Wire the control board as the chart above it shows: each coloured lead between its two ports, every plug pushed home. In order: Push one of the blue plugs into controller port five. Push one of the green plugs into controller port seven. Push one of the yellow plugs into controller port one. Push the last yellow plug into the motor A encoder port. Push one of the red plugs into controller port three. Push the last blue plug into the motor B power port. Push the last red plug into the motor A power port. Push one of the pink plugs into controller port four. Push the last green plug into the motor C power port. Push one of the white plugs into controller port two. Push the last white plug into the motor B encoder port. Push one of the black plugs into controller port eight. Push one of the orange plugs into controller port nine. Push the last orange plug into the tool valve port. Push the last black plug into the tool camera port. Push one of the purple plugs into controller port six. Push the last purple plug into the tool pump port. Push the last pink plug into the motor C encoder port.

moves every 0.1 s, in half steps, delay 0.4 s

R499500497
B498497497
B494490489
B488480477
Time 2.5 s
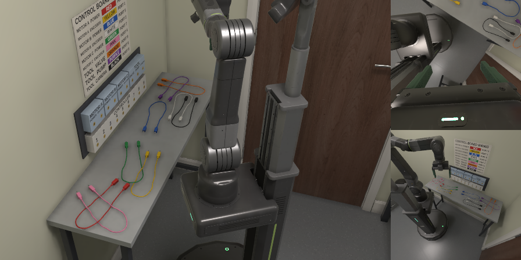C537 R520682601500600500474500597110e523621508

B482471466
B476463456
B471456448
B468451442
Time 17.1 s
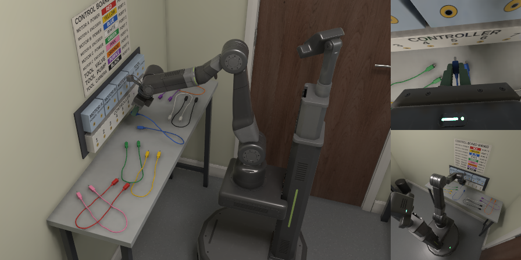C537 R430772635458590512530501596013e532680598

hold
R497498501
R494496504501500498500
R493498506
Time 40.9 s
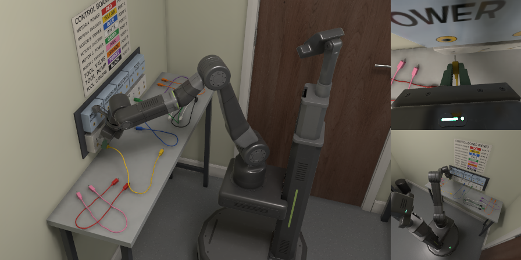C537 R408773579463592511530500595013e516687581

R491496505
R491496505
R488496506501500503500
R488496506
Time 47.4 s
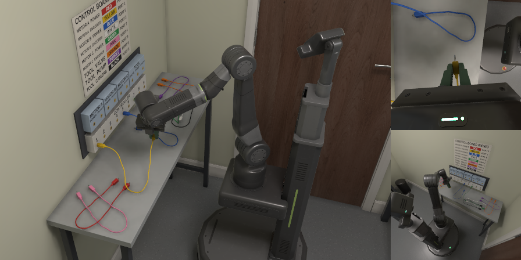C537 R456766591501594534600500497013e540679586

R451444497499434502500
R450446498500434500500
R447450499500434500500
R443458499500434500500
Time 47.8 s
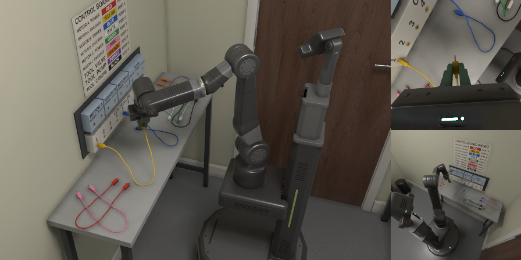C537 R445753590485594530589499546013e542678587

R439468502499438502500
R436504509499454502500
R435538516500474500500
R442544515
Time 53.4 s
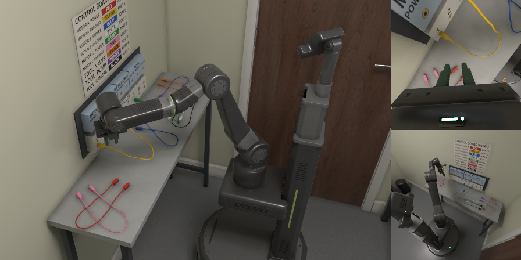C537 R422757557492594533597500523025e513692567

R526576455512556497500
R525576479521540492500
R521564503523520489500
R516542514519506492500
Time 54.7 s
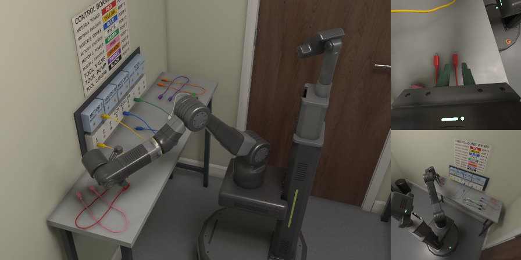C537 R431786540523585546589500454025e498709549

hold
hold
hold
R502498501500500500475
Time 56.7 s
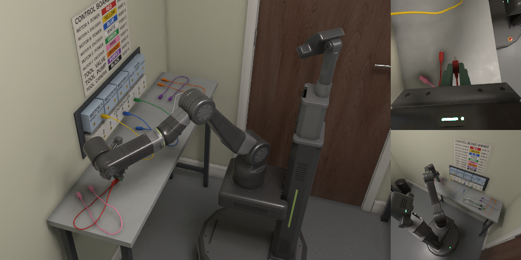C537 R428772537510591541596502471013e504703552

R471386482515434505500
R470382479516434503500
R469380477516434503500
R467380476518434504500
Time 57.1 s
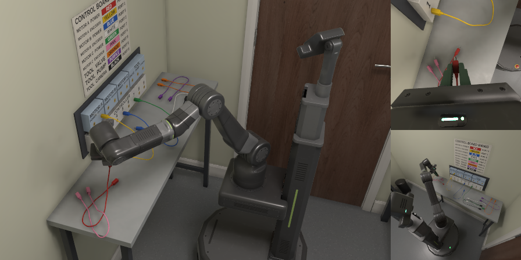C537 R422750534484587546597506522013e511698552

R467382476517434506500
R469392477515436510500
R470400479511434514500
R471406482508434517500
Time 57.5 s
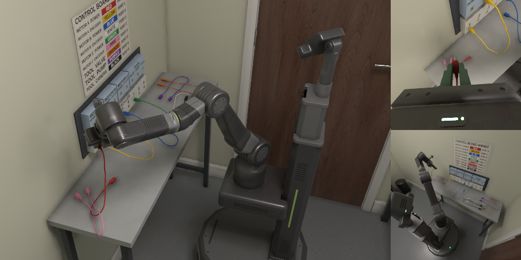C537 R415724528459581543575503566013e514697551

R473408483507434519500
R472408480504434520500
R472406480500434520500
R475400484496436522500
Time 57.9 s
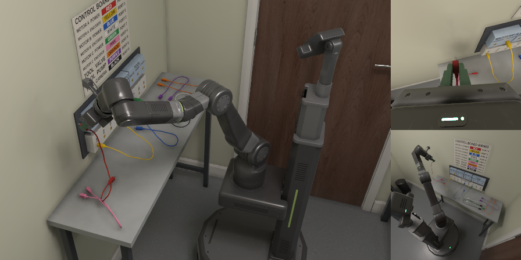C537 R408702523436573524534500594013e517694555

R482394487493440528500
R498382490490456535500
R517382488488474534500
R544430472494484517500
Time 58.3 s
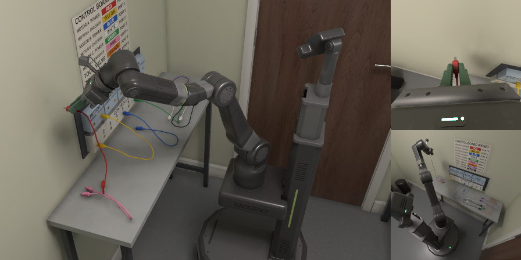C537 R402682519422562489486500599013e519690561

R557492463502490496500
R547554489506498483500
R528598529508504477500
R526602567508512477500
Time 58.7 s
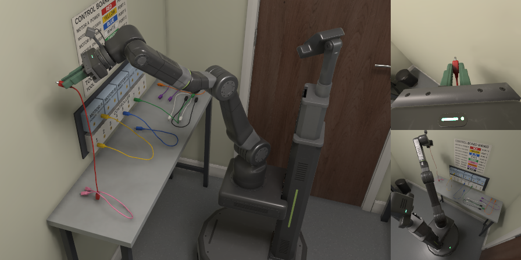C537 R405661515416544467463500593013e523688565

R534586591507520477500
R542570604506524478500
R544564609506526478500
R544562607506526478500
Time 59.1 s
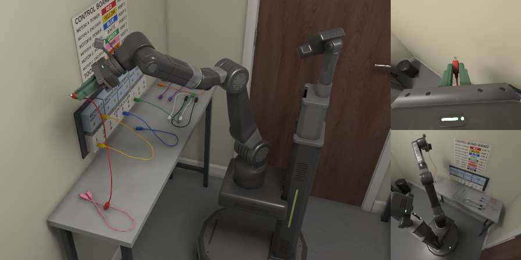C537 R412675517422555470464499593013e531684569

R544560609504526478500
R544560609503526479500
R542562608503526479500
R536570606501524483500
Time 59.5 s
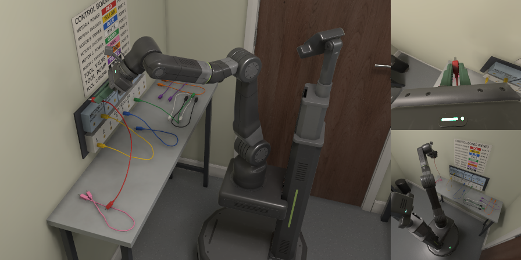C537 R422692542429569488483500599013e545678582

R531578603500522487500
R524584595500520491500
R515592589502518496500
R509598584502518501500
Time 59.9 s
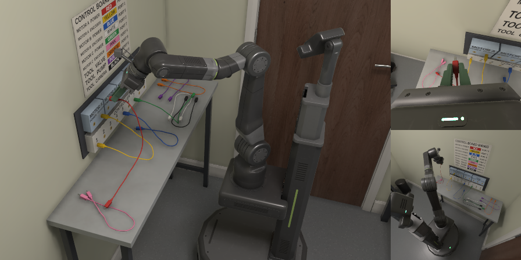C537 R430707565438579501502500600013e553677589

R506600580500516500500
R501606573499514497500
R492612565499514493500
R484616557498512490500
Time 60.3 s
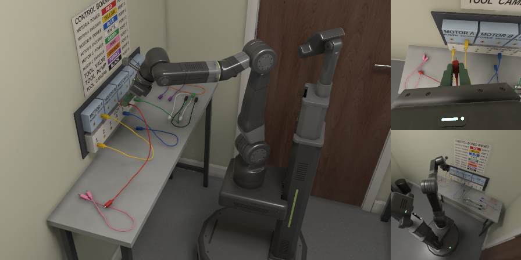C537 R433724583442581509514499599013e558676592

R477616549498512490500
R466604539499508493500
R458588529500504496500
R455562521
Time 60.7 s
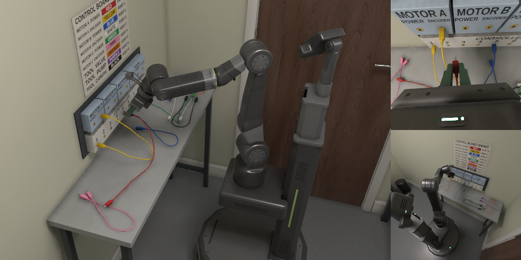C537 R432751599447583514526500597013e551677592

R457534515
R476512509
R494502504
hold
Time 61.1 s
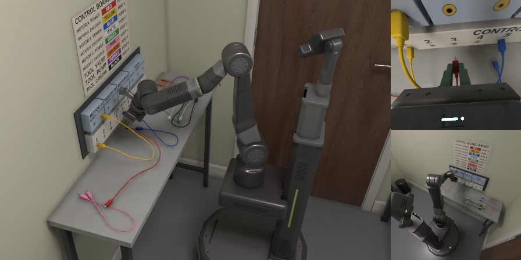C537 R423771606451586516530499596013e534680590

hold
hold
hold
R500498500
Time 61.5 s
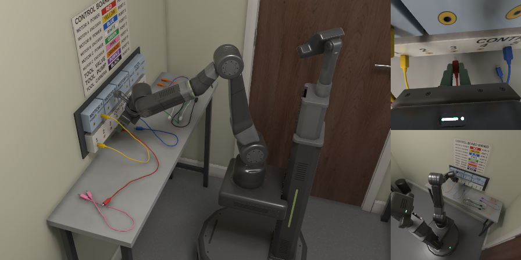C537 R420773607451586516529499596013e530681591

R498498499
R494498499497500501500
R490498502
R491498505
R492498503
R492498503
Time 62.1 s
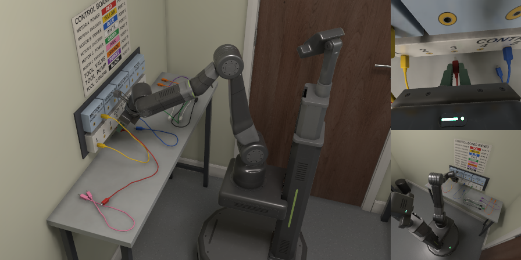C537 R419772607451586516529500596013e530681590

R492500503
R491498505
R490498502
R488498503
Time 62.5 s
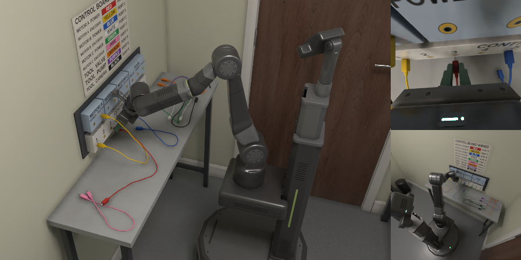C537 R417772608450586515530501596013e528682591

R488498503
R487498505501500503500
R493498501
R500498500
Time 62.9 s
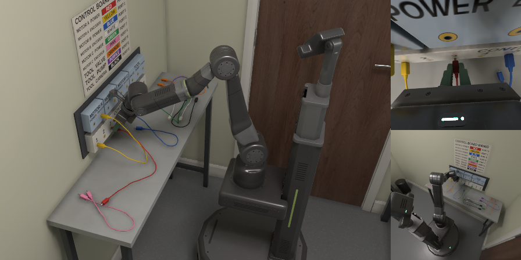C537 R415773608451586515530500595013e526682591

R503498499
hold
hold
R503498499500500500514
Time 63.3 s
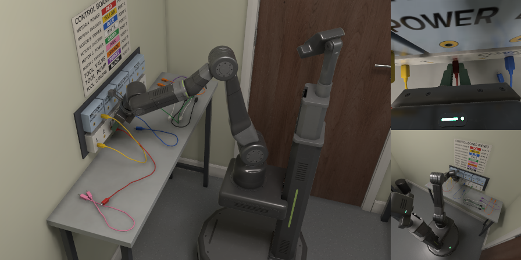C537 R414773609451586515530500595013e525683591

R503498499500500500512
hold
hold
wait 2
R505486498
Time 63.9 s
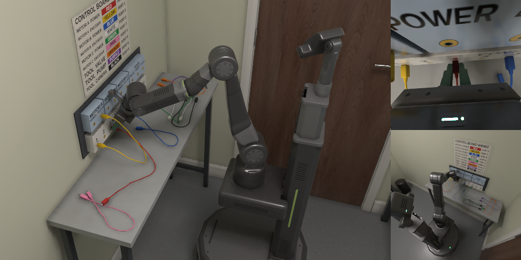C537 R414773609451586515530500595014e525682591

R515460496
R526428492
R536400490
R546392497
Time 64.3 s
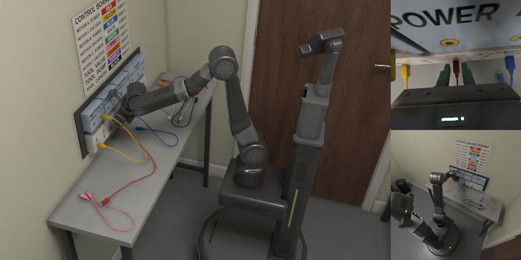C537 R414772608451586515530500595025e526682591

R556408518498496495500
R564446543498490490500
R562500574497484488500
R562542593496482485500
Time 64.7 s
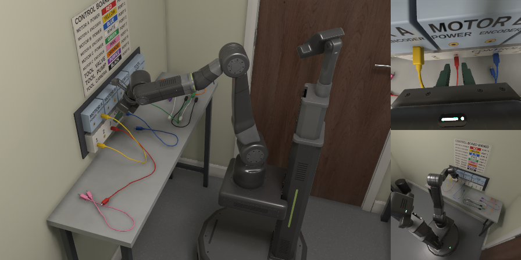C537 R422753607450585515530500595025e539679591

R558562598497484483500
R551572593499484484500
R538586582500486487500
R522596561499490488500
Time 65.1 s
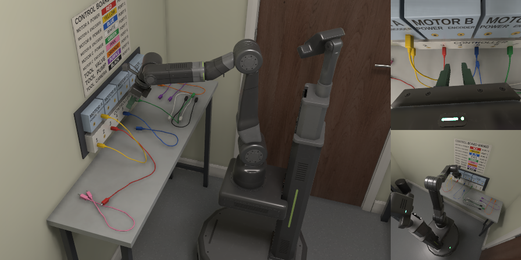C537 R435750621457590508519500598025e548677595

R498600532
R484592510
R484572501502500501500
R491548500
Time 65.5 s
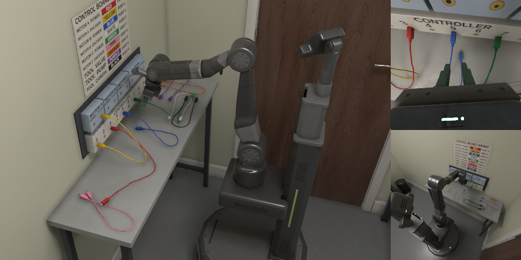C537 R443766638464593503510500600025e543678598

R496522498
hold
hold
hold
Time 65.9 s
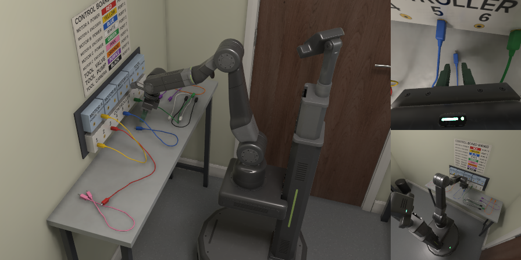C537 R440785640466594503508500600025e530681602

R493522501
R484544501
R481550502
R487540500
R494522499
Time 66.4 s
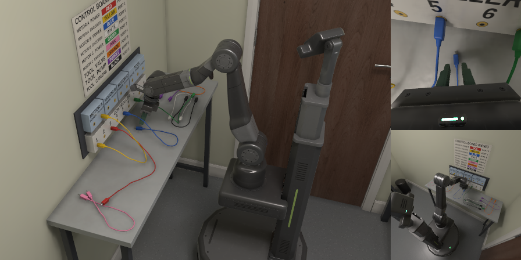C537 R439786640466594503509500600025e528682603

hold
hold
R503498499500500500475
hold
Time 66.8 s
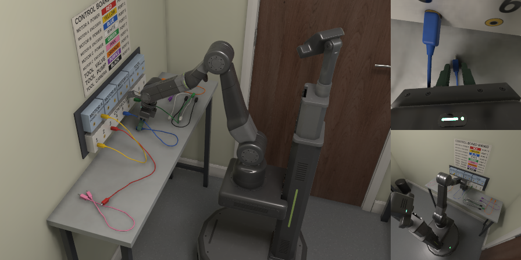C537 R436796641466594503509500600025e521685605

hold
hold
hold
hold
hold
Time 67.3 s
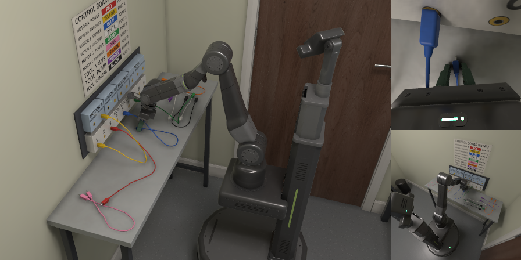C537 R436796640466594503509500600016e521685604

hold
R509470500
R516436499
R523404498
R527386495
R526380488500502500500
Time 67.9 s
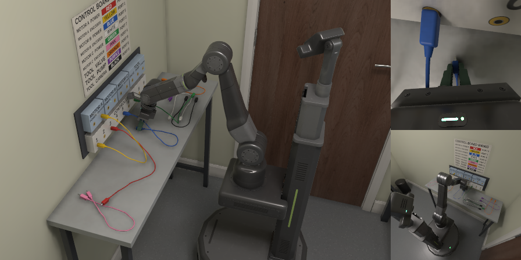C537 R436796640466594503509500600013e523684604

R518382475500504500500
R500394449500508500500
R482408425498512499500
R471420411498514499500
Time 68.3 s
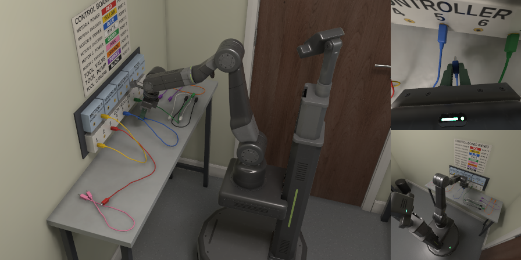C537 R441774640466594503509500600013e538679600

R467424407500516500500
R461432404500516500500
R454448410500516500500
R444490440500512500500
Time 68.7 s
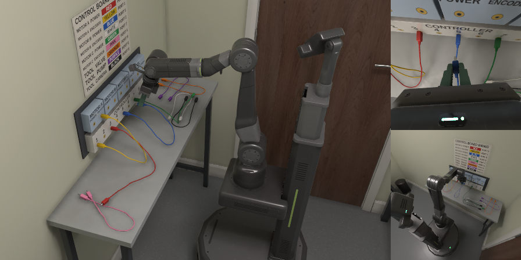C537 R440752627466594505516500599013e546677595

R438528473
R444538498497502501500
R458528509
R478514509
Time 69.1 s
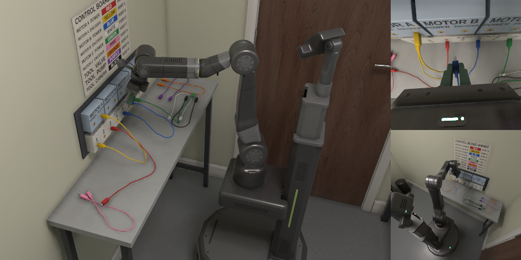C537 R431739608467594510528499596013e539678592

hold
hold
hold
R502498501
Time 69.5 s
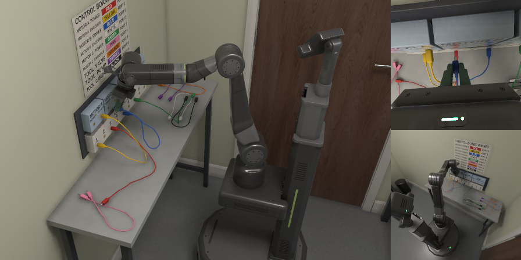C537 R419747607468594510530500595013e529681591

hold
hold
hold
hold
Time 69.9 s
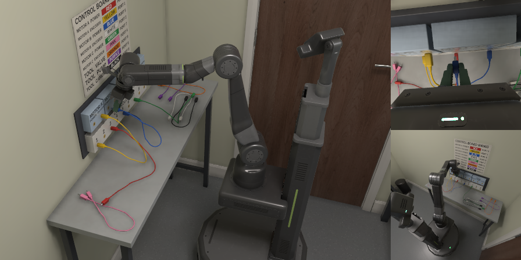C537 R419747607467594510530500595013e529681591

hold
hold
hold
hold
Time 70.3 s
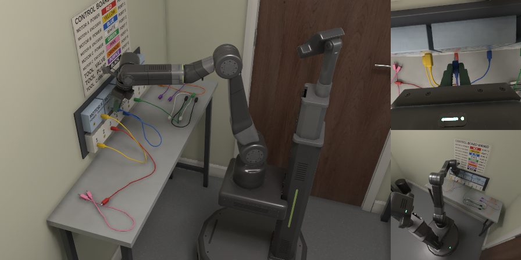C537 R419747607467594510530500595013e529681591

hold
hold
hold
hold
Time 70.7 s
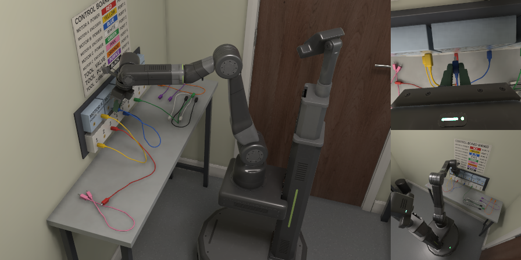C537 R419747607467594510530500595013e529681591

hold
R496498503501500498500
R494498504
R492500503
R492498503
R492498503
R494498504
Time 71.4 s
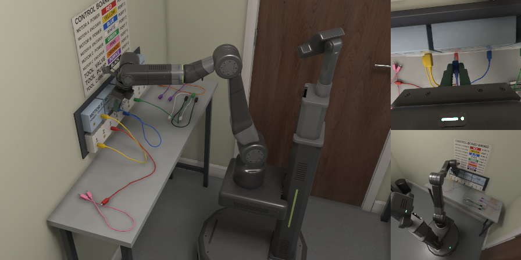C537 R418747608468594510530500595013e528682591

R494498504
R491498505
R489498504
R488498506
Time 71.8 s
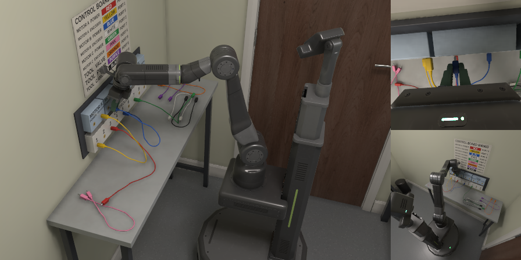C537 R416747608468594510530500595013e526682591

R487498505
R488498506
R496498503
R502498501
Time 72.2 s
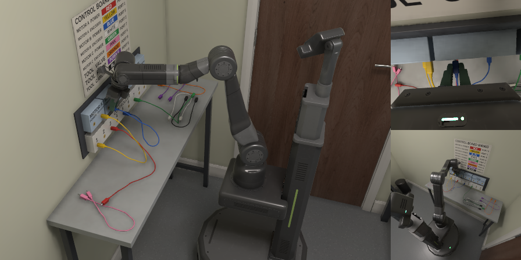C537 R415747608469595510530500595013e524683592

hold
hold
R502498501500500500515
R502498501500500500512
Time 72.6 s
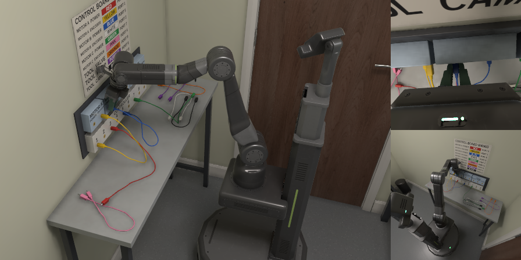C537 R414747609469595510530500596013e524683592

hold
hold
hold
hold
R505492498
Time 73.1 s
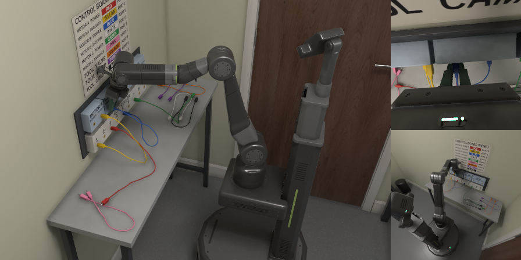C537 R414747609469594510530500596013e524683592

R514466493500498500500
R521444479500494500500
R517450440499476497500
R509476400500458496500
